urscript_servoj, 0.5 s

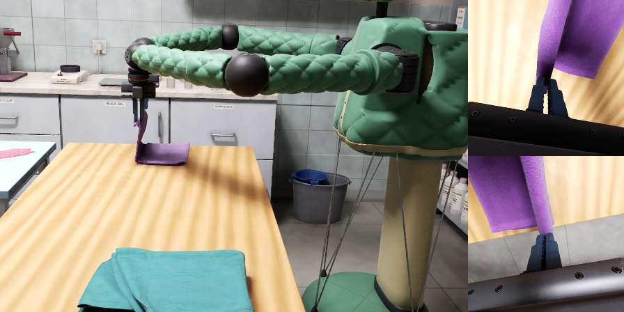R joints 95 33 -97 85 94 -86 -38, 892 -132 962, 0 0 -100, 100 0 0, 3. L joints 92 29 -91 84 91 -89 -35, 893 85 961, 0 -1 -100, -100 0 0, 8. Torso joints 616. Base. Camera 728 1925 1375, -8 -96 -28, -100 8 4
servoj([1.6636, 0.5695, -1.6849, 1.4873, 1.6448, -1.5068, -0.6580]) # right
rq_move(247) # right
servoj([1.5982, 0.5083, -1.5862, 1.4653, 1.5854, -1.5562, -0.6157]) # left
rq_move(237) # left
set_torso([0.616])
set_base([0.000, 0.000, 0.0000])

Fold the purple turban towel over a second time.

servoj([1.6466, 0.5973, -1.7048, 1.5619, 1.6216, -1.4770, -0.6114]) # right
rq_move(255) # right
servoj([1.5711, 0.5357, -1.5959, 1.5380, 1.5623, -1.5359, -0.5704]) # left
rq_move(242) # left
set_torso([0.619])
set_base([0.000, 0.000, -0.0001])
